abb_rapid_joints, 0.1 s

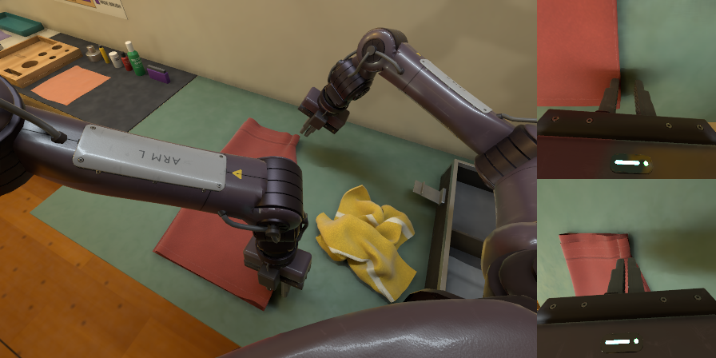R joints 58 56 -48 84 -77 -16 152, 604 -313 80, 37 20 -91, -63 -66 -41, 4. L joints 103 -10 -112 103 -61 18 158, 262 -98 23, -20 3 -98, -70 -70 12, 22. Torso joints 666. Base. Head -20 52. Camera 126 -28 569, 57 -21 -79, -34 -94 0
T_ROB_R: MoveAbsJ [58.0,55.5,-47.7,84.3,-76.9,-15.7,151.8], vmax, fine, tool0;
T_ROB_R: g_MoveTo 4.0;
T_ROB_L: MoveAbsJ [103.3,-10.0,-111.7,103.4,-60.8,18.2,157.8], vmax, fine, tool0;
T_ROB_L: g_MoveTo 22.2;
Set_torso [665.6];
Set_base [0.0,0.0,0.0];
Set_head [-20.0,52.0];

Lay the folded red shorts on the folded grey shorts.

T_ROB_R: MoveAbsJ [57.9,55.5,-47.7,84.4,-76.9,-15.7,151.9], vmax, fine, tool0;
T_ROB_R: g_MoveTo 7.0;
T_ROB_L: MoveAbsJ [102.5,-10.1,-110.3,103.0,-60.6,19.5,158.0], vmax, fine, tool0;
T_ROB_L: g_MoveTo 25.2;
Set_base [0.1,0.0,0.0];
